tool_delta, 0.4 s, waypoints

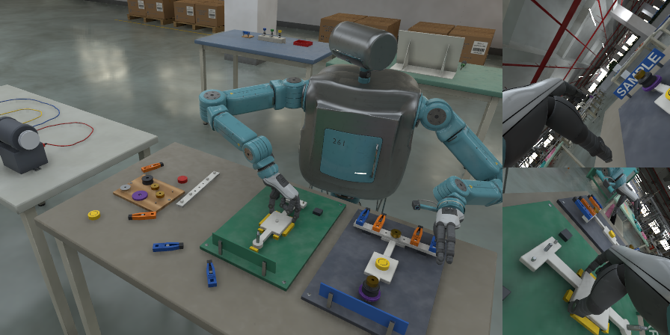R 115 716 927, -5 100 -7, 84 0 -55, 42, tips 14 8 125, 15 84 125, 6 45 63. L 475 641 666, -19 71 -68, 38 69 62, 96, tips 15 12 123, 21 -106 124, 4 -106 125. Base. Camera 748, 1 51 86, 100 -2 0

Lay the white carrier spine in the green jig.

R500500506500500500485t504534494i503466493m500500500 Li500500500m500500500
